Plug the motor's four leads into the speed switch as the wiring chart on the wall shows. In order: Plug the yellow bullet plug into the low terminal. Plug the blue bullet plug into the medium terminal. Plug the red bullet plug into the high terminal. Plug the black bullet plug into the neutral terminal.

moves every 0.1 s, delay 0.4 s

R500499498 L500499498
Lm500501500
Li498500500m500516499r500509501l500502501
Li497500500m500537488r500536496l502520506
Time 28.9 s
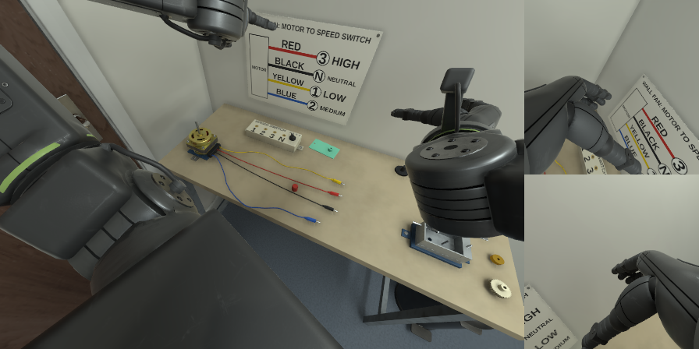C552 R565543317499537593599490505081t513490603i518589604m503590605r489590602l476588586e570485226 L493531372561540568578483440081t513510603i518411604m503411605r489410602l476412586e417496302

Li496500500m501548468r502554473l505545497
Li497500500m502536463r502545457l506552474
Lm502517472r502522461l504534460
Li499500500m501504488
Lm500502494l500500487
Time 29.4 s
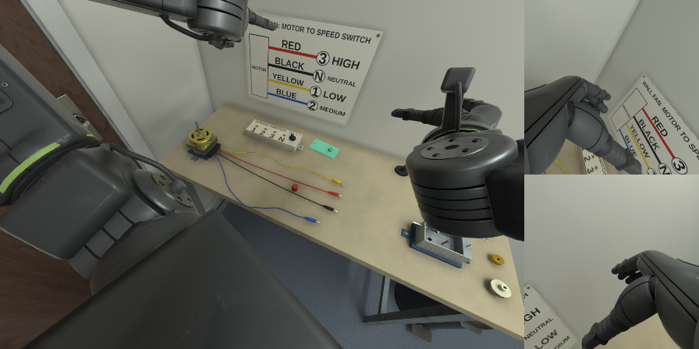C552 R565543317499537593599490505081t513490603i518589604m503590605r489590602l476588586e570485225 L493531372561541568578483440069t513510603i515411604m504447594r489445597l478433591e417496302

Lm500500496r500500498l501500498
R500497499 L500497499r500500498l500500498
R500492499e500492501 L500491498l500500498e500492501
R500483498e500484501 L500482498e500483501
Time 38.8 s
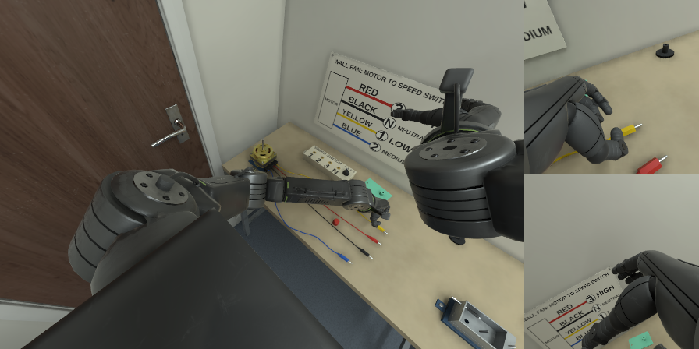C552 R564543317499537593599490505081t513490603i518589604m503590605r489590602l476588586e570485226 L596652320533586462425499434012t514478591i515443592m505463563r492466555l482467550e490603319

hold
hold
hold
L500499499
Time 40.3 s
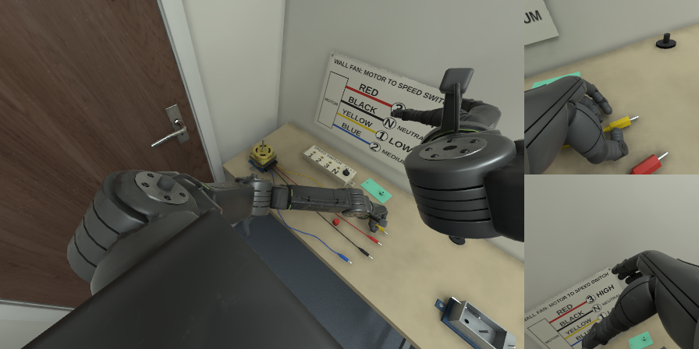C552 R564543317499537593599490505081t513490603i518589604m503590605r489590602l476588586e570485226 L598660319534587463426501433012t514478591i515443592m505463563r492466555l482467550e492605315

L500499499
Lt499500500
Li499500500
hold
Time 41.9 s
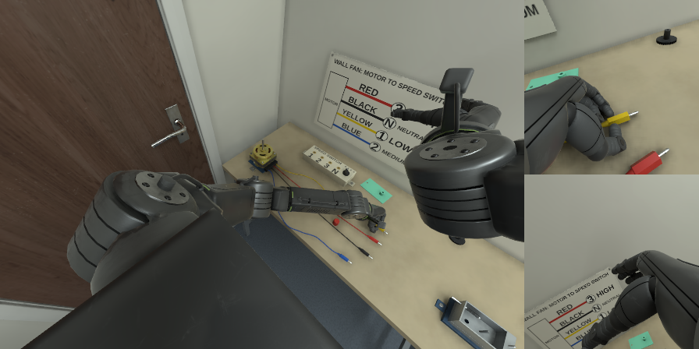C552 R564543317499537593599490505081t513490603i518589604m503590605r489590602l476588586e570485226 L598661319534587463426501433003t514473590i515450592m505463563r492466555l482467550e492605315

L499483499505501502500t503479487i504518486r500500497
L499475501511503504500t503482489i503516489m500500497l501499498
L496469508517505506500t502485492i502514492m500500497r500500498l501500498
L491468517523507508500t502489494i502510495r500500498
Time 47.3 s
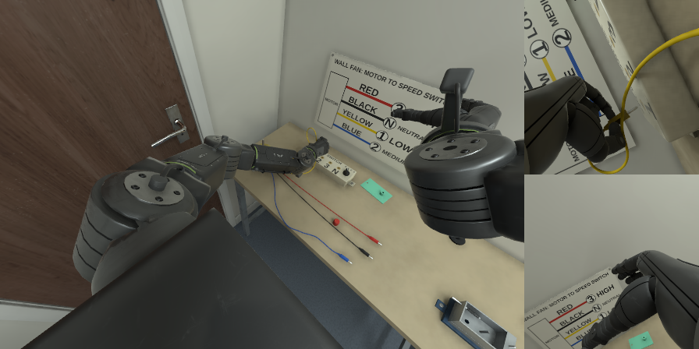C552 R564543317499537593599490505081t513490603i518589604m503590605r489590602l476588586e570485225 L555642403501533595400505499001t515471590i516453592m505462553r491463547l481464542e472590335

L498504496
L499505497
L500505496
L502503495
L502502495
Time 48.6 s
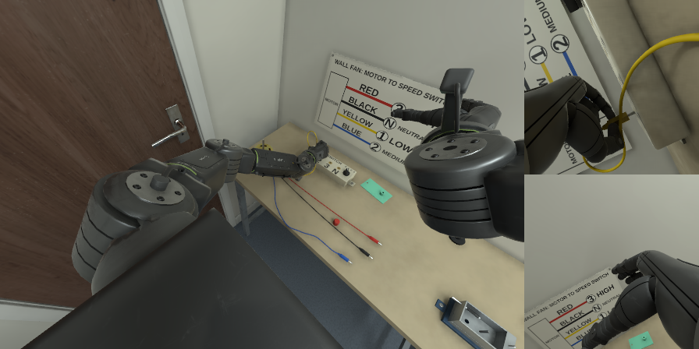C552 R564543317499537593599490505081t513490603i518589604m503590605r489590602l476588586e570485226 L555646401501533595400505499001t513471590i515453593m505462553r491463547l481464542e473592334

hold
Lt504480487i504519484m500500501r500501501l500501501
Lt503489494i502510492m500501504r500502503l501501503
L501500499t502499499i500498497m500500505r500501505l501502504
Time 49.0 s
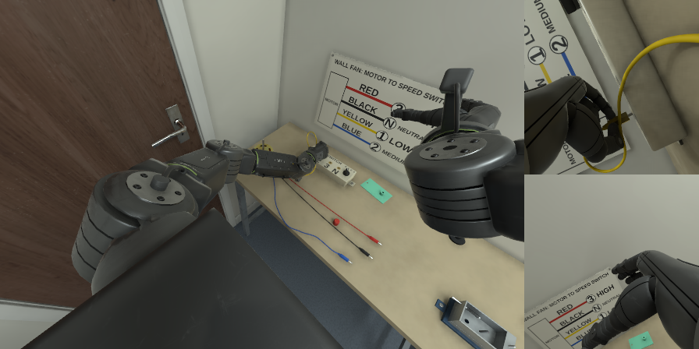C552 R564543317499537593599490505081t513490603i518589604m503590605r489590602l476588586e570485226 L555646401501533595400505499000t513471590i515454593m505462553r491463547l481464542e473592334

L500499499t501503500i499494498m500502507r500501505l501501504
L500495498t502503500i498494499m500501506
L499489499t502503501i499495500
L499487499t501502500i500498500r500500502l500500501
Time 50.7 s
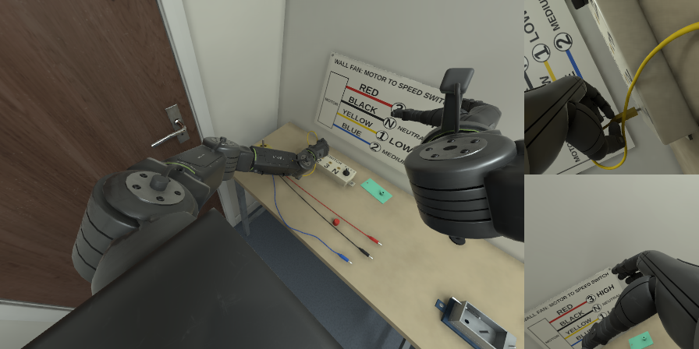C552 R564543317499537593599490505081t513490603i518589604m503590605r489590602l476588586e570485225 L555643401501533595400505499000t514470591i515452592m506463562r491466555l482467550e471591334

Lt502489492i502510492m500500497
Lt502488493i502511493r500500497
Lt502487492i502513491m500500497l501500498
Lm500500497r500500498
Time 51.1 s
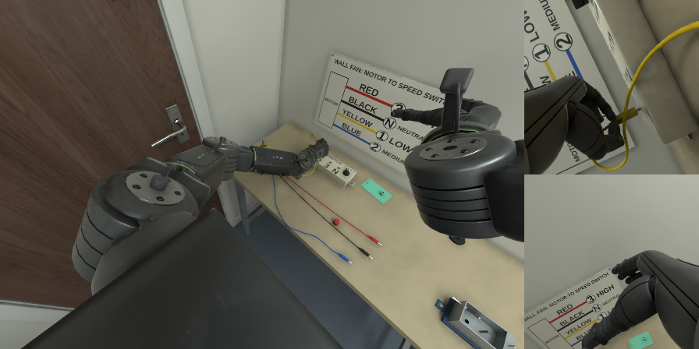C552 R564543317499537593599490505081t513490603i518589604m503590605r489590602l476588586e570485225 L555643401501533595400505499000t514469590i516454591m506463562r491466555l482467549e471591335

L500500499t502490494i502510494r500500498l501499498
L500501499t502489494i502511494m500500497r500500498l500500498
L500503499t503487493i503513493r500500498
L499506499t503486492i503514491m500500498r500500498l500500498
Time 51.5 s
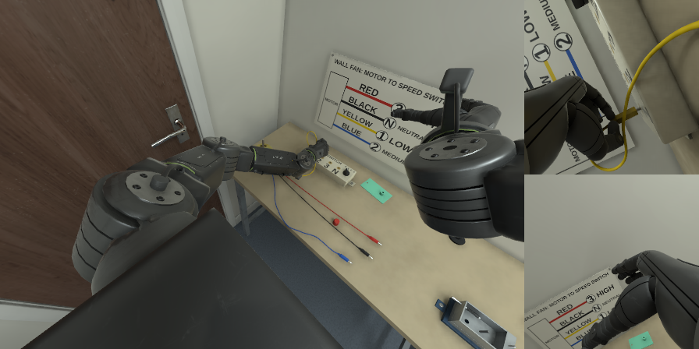C552 R564543317499537593599490505081t513490603i518589604m503590605r489590602l476588586e570485225 L555643401501533595400505499000t514469590i516454591m506463558r492466552l483467547e471591334

L499509499m500500498r500499498
L499511499m500500498r500499498
L499512499m500499498l500499499
L499511500t503485491i504515489r500499499
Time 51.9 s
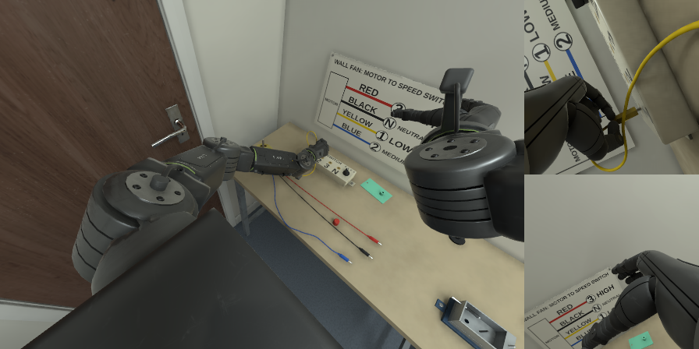C552 R564543317499537593599490505081t513490603i518589604m503590605r489590602l476588586e570485226 L555643401501532595400505499000t514468590i516454592m506463555r492466550l482467545e471591335

L498508500
L499506500
L499502499
L500498499r500499499l500499499
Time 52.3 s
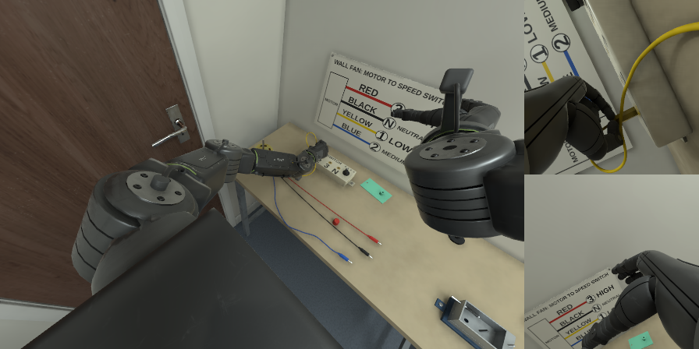C552 R565543317499537593599490505081t513490603i518589604m503590605r489590602l476588586e570485227 L555644402501532595400506499000t514468590i515454592m506462553r492465548l482466543e473592334

L500497499
L500496499
hold
hold
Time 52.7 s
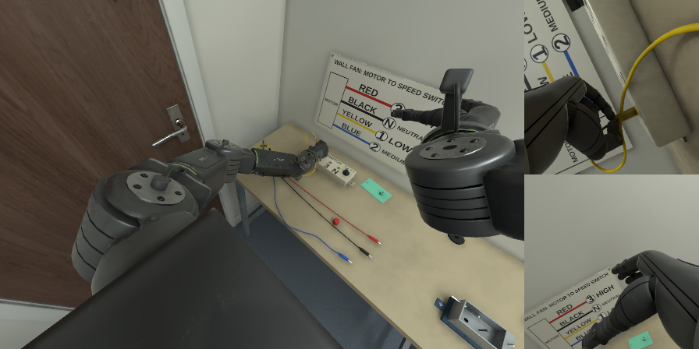C552 R565543317499537593599490505081t513490603i518589604m503590605r489590602l476588586e570485226 L555644401501533595400505499000t514468590i515454592m506462553r492465548l482465543e472592334

Lt502490494i503512493
Lt501494497i502508496
hold
hold
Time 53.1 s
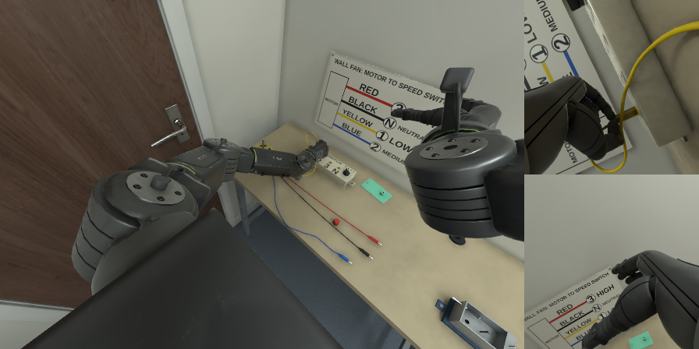C552 R564543317499537593599490505081t513490603i518589604m503590605r489590602l476588586e570485225 L555644401501533594400505499000t515468590i516454592m506462553r492464547l482465542e471591334

Li500508495
hold
hold
L500498498t501495497i500507495m500500501l500500501
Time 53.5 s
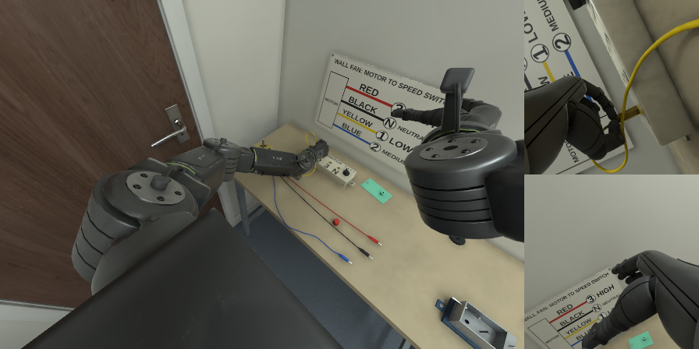C552 R564543317499537593599490505081t513490603i518589604m503590605r489590602l476588586e570485225 L555643401501532595400505499000t515468590i518454593m506462553r492464547l482465542e471591334

L500498497t500501499i499500497m500501504r500501501l501502502
Lt500509501i499490499m500502507r500501505l501503504
L500497495t499512501i499486500m500500505r500502508l501502506
L499494492498499499500t499511501i498487501m500500505
L499490488495498497500i498494500m500500504
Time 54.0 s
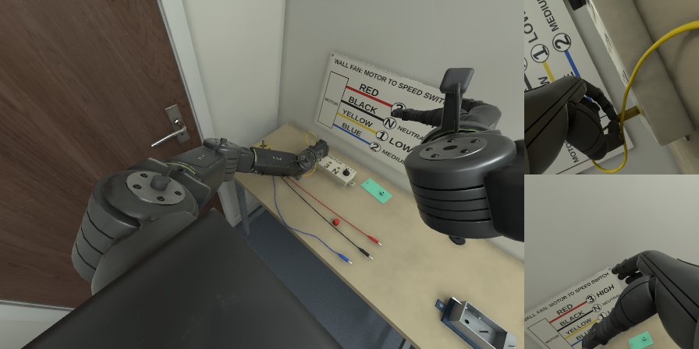C552 R564543317499537593599490505081t513490603i518589604m503590605r489590602l476588586e570485225 L555644401501533595400505499000t515469590i517455592m506462554r492464547l482465543e471591334

L499484483490497495500t500502500
L500479477485495493500l500500501e486486509
L500474470480493491500e485483511
L501473463475491489500
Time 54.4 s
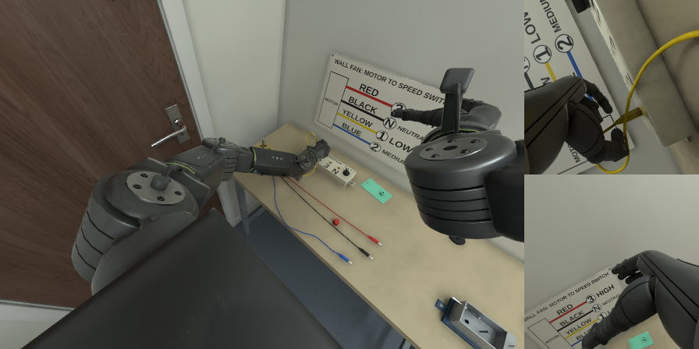C552 R564543317499537593599490505081t513490603i518589604m503590605r489590602l476588586e570485225 L554642399500534594400506498016t514480591i515441592m506463561r492466555l482467549e469591335

L502480450472490488500t500500499
L503490439470489487500
L504500429469489487500
L504507424469489486500e497512493
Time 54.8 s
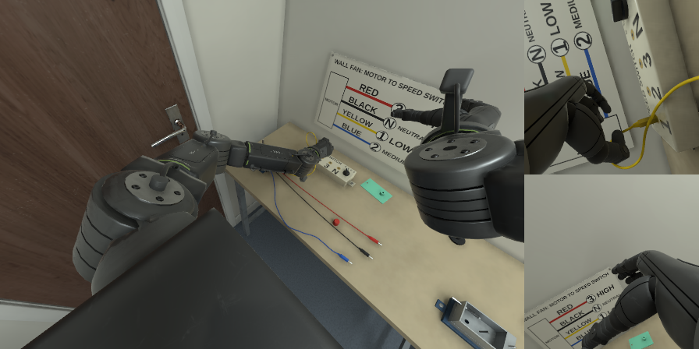C552 R564543317499537593599490505081t513490603i518589604m503590605r489590602l476588586e570485225 L555636390498552585402514489016t514481591i514441592m506464563r492466555l482467550e464586337

L505510421469489486500
L504511421470489486500
L504512420470489487500
L504512421470489487500
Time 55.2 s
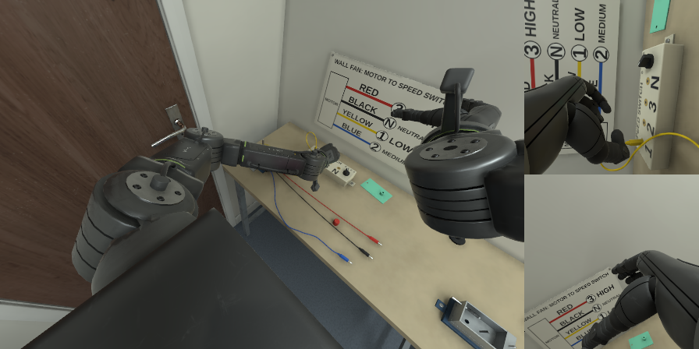C552 R564543317499537593599490505081t513490603i518589604m503590605r489590602l476588586e570485225 L556635369499578563407522472016t514481590i514441592m506464563r492466555l482467550e461587337

L504513420469489487500e501525481
L504513421469489486500e501526478
L504513421469489486500
L504513421469490486500
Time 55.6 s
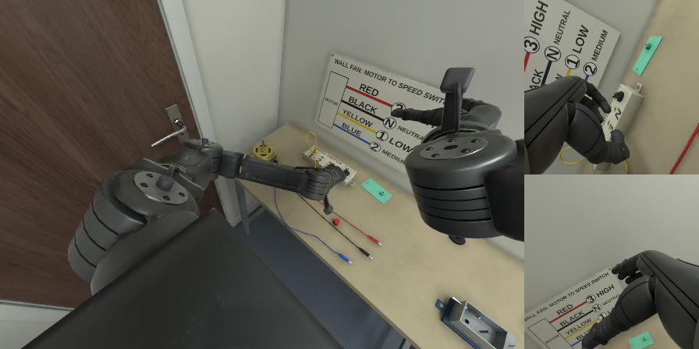C552 R564543317499537593599490505081t513490603i518589604m503590605r489590602l476588586e570485225 L557639343506594535415523453016t514481590i514441592m506464563r492466555l482467550e460594332

L503515423470490486500
L502519428471490487500
L501526444474490488500e491524468
L500532463477492490500
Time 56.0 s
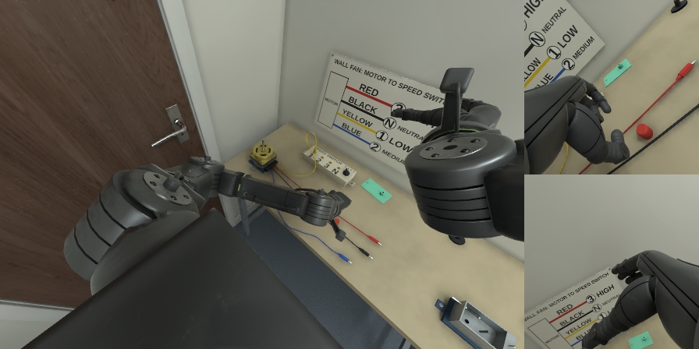C552 R564543317499537593599490505081t513490603i518589604m503590605r489590602l476588586e570485225 L559644317519598503425516436016t514481590i514441592m506464563r492466555l482467550e460603325

L500531481483494493500
L499526492489496495500
L499516497494498497500
hold
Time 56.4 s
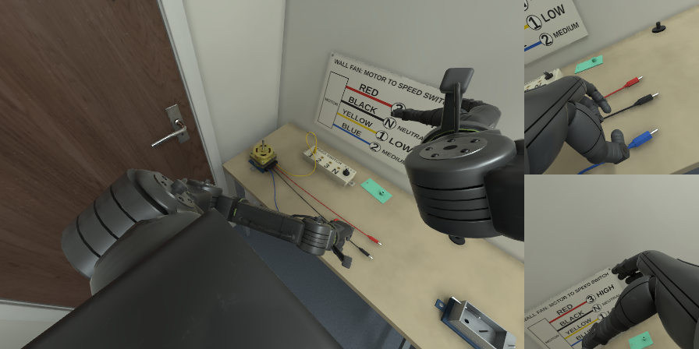C552 R564543317499537593599490505081t513490603i518589604m503590605r489590602l476588586e570485226 L560651297534591477434505425016t514481590i514441592m506464563r492466555l482467550e458611314

hold
hold
hold
hold
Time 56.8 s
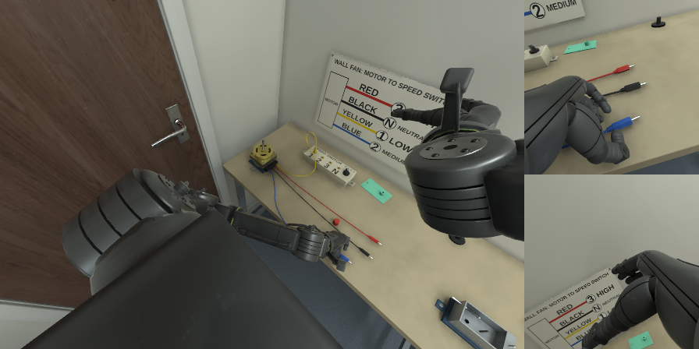C552 R564543317499537593599490505081t513490603i518589604m503590605r489590602l476588586e570485226 L560658295538587469437500423016t514481590i514441592m506464563r492466555l482467550e456613311

L500500499
L500501499
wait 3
L501502500500499500500t500498500i500503500
L502505500t500495500i500505500
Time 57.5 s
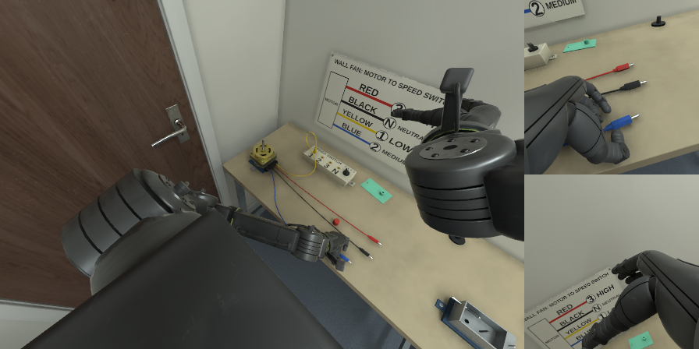C552 R564543317499537593599490505081t513490603i518589604m503590605r489590602l476588586e570485226 L560659295538587469437500423016t514481590i514441592m506464563r492466555l482467550e456613311

L502507500
L501508500500499500500i500505500
Li501505500
L499503499t500498500i500505500
Lt500498500i500505500
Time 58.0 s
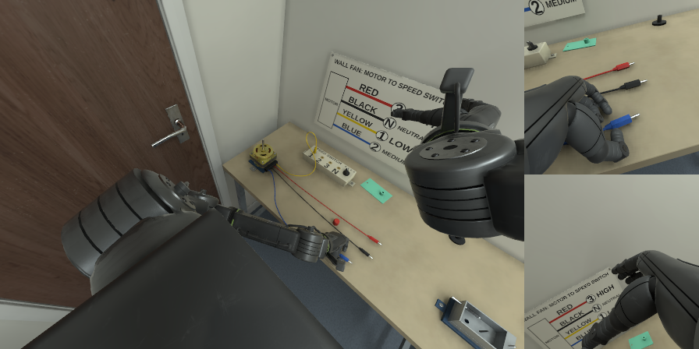C552 R564543317499537593599490505081t513490603i518589604m503590605r489590602l476588586e570485226 L561660295539587469437500422010t514477590i514445592m506464563r492466555l482467550e456613310

Lt500497500i500505500
Lt500497500i500505500
Lt500501500i500501499
Lt501493496i502507495m500500499r500500499l500500499
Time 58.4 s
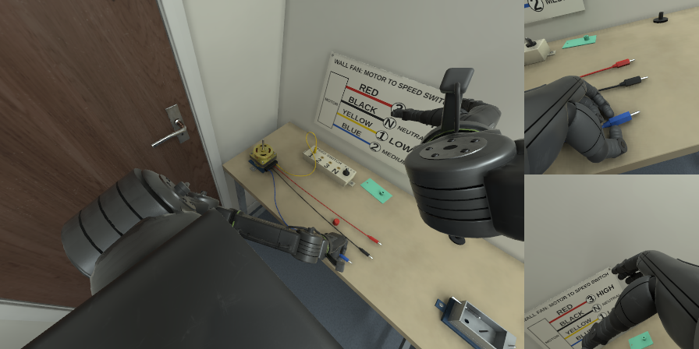C552 R564543317499537593599490505081t513490603i518589604m503590605r489590602l476588586e570485226 L561661295539587469438500422005t514474590i515450592m506464563r492466555l482467550e456614309

L500500499t502485491i503514489m500500497r500500498l500500498
L500496499t503479488i504518486l501500498
L500491499t502484492i502514491m500500497r500500497l501500498
L500480499502501501500t502488495i502511495m500500497l501499498
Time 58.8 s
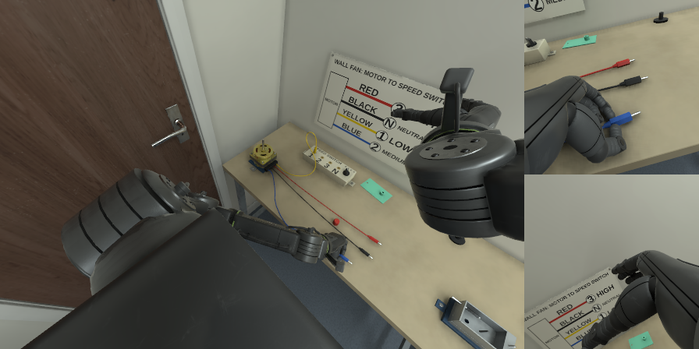C552 R564543317499537593599490505081t513490603i518589604m503590605r489590602l476588586e570485226 L561661295539587469438500422003t515474590i516453591m506464562r492466555l482467550e456614309

L500467499505502502500t501491496i501509496r500500498
L501452501509504504500m500500497r500500498l500500498e511490517
L502442505514505506500t501490495i502510494r500500498l500500498e517487522
L503447517519507509500t502488493i503512492m500500497r500500498
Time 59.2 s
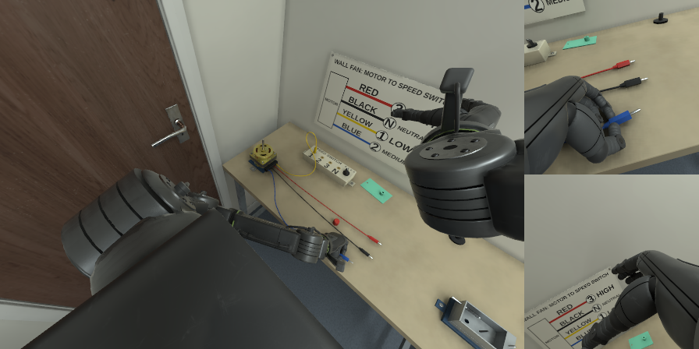C552 R564543317499537593599490505081t513490603i518589604m503590605r489590602l476588586e570485226 L561659295539587469438500422000t514472590i516454591m506464559r492466552l483467547e456613310

L504459530524509511500t502485492i503514491r500500498l500500498
L505472541527511513500t502483490i503515489m500500498l500499499
L506479547528511513500t502484491m500499498r500499498l500499499
L506483550528511513500t501489494i502510493l500499499
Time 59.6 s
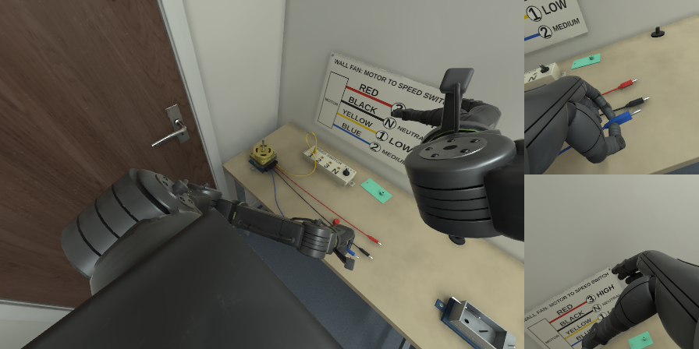C552 R564543317499537593599490505081t513490603i518589604m503590605r489590602l476588586e570485226 L561643297532592479434507425001t514472590i516454592m506464556r492466550l482467545e460610316

L505485551528511513500t501490495i502510494
L505485551528511513500t502488493i503512492r499499499l500499499e513475523
L505486550528510513500t502486492i502514491e511475521
L505486551528510513500t502484490i503515489
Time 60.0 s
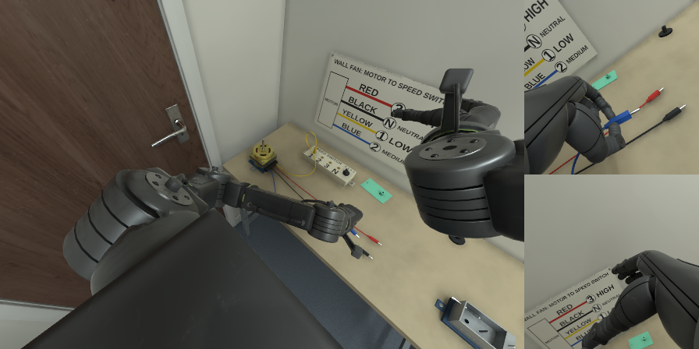C552 R564543317499537593599490505081t513490603i518589604m503590605r489590602l476588586e570485226 L562636312518598505424517438001t515472590i516454592m506463553r492466548l482466543e466603324

L505488552528510513500t502486492i503513491r500499500
L502493558528511513500t502484491i503515489
L500498564528511512500t503482489i504517487
L497504570527510512500t503480487i505519485
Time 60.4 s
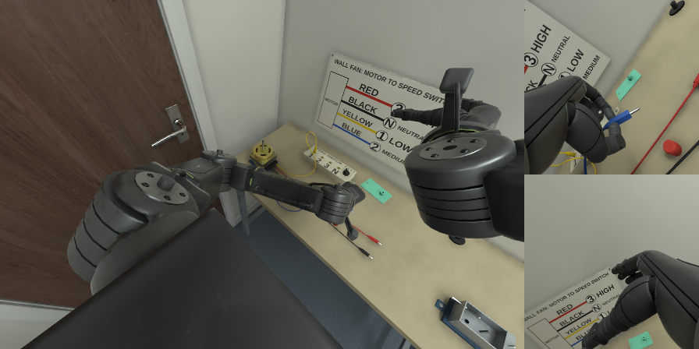C552 R564543317499537593599490505081t513490603i518589604m503590605r489590602l476588586e570485226 L564631330506594534414523454001t515472590i516454592m506463553r491465547l482465542e470595331

L496507573526510511500
L495509575525510511500e498486509
L494510575525510511500e501488507
L494510574525509511500e505491505
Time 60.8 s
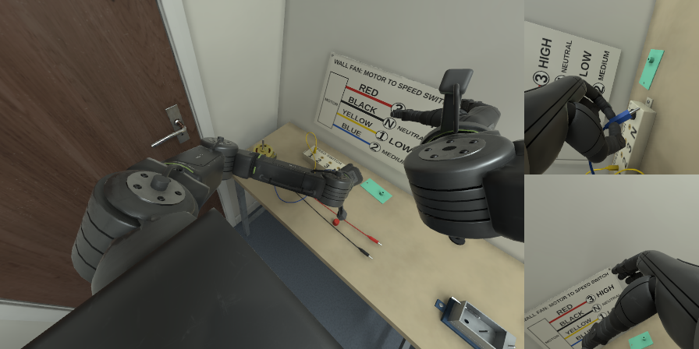C552 R564543317499537593599490505081t513490603i518589604m503590605r489590602l476588586e570485226 L564630351499579561406521472001t515471590i516454592m506463553r492464547l482465542e469589335

L494511571524509511500
L495517558521508510500
L496522543517508508500
L498523523512506506500
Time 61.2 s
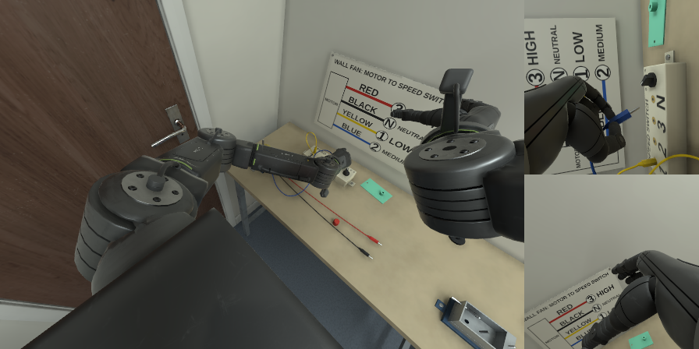C552 R564543317499537593599490505081t513490603i518589604m503590605r489590602l476588586e570485225 L563632373498562579402516485000t515471590i516454592m506463553r492464547l482465542e469586337

L499519510508504503500
L499512501
Lt502483489i504518486
Lt501487493i503514490m500499499r500499499
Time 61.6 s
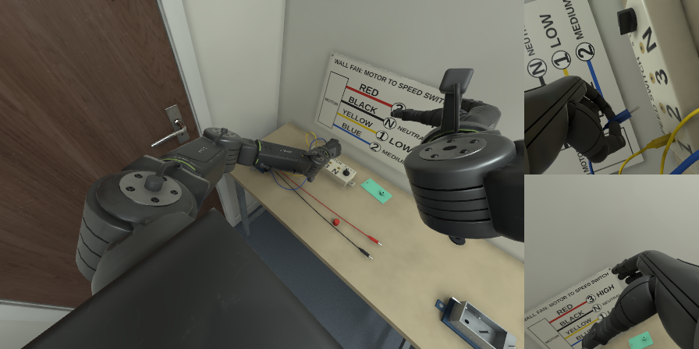C552 R564543317499537593599490505081t513490603i518589604m503590605r489590602l476588586e570485225 L562638394500541591400506497000t515471590i516454592m506463553r492464547l482465542e473587336

Lt500492496i502510494
Li502509494
hold
Lm500500501
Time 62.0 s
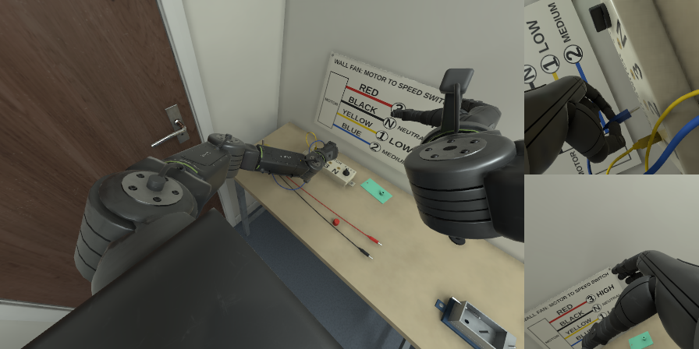C552 R564543317499537593599490505081t513490603i518589604m503590605r489590602l476588586e570485225 L561641394501537593400506499000t515471590i516454592m506462552r492464547l482465542e474589335

hold
hold
L500499499
L500500499
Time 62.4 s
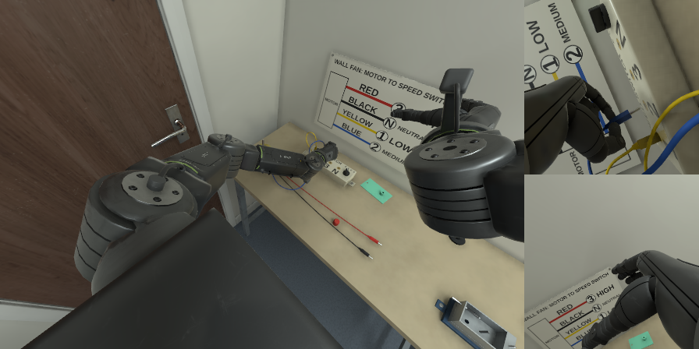C552 R564543317499537593599490505081t513490603i518589604m503590605r489590602l476588586e570485225 L561641394501538593400506499001t515472590i516454592m506462552r492463546l482465542e474589335

L500501499
L500503499
L500505498
L500505498
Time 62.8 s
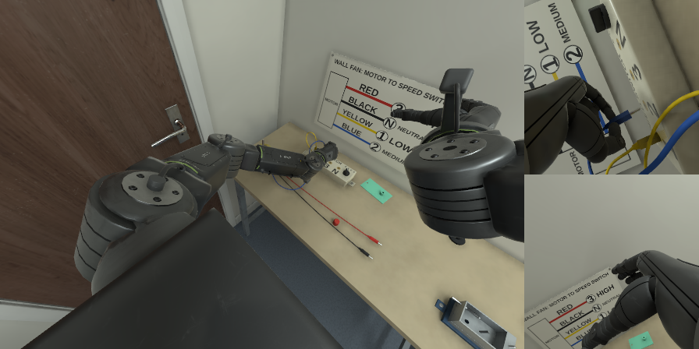C552 R564543317499537593599490505081t513490603i518589604m503590605r489590602l476588586e570485225 L561641394502538593400506499001t515472590i516454592m506462553r492463546l482465542e474589335

L501504497
L501503496
L502503496
L501503496
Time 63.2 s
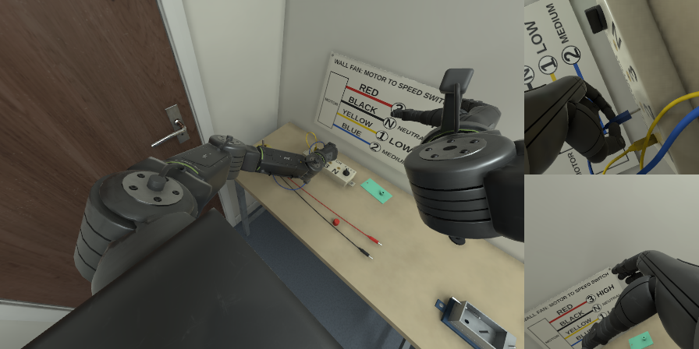C552 R564543317499537593599490505081t513490603i518589604m503590605r489590602l476588586e570485225 L561643394501538593400506499001t514472590i516454592m506462553r492463546l482465542e475590334

L501505497t502490495i502510493
L500506498t503487493i503513491
Lt504485491i503515489
Lt504483490i503517487
